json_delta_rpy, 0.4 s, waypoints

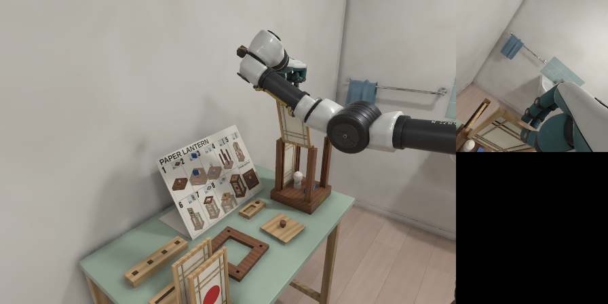R 436 -667 466, -16 -27 -95, -47 -82 31, 4, tips 16 37 125, 24 55 126, 6 56 126, -10 43 56, -22 42 51. Base. Camera 430 318 714, 20 -88 -43, -98 -20 -4

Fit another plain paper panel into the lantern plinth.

{"arm": {"position": {"x": -22.2, "y": -43.8, "z": -3.3}, "rotation": {"roll": 10.4, "pitch": -5.9, "yaw": -0.9}, "grip": 0.00, "thumb": {"thumb_x": 1.7, "thumb_y": 10.0, "thumb_z": -3.0}, "index": {"index_x": -1.0, "index_y": -6.4, "index_z": -2.3}, "middle": {"middle_x": 0.4, "middle_y": -4.5, "middle_z": -1.3}, "ring": {"ring_x": -0.2, "ring_y": 0.4, "ring_z": -0.4}, "little": {"little_x": 0.8, "little_y": -0.9, "little_z": 0.7}}, "base": {"forward": 0.0, "left": 0.2, "turn_left": 0.0}}
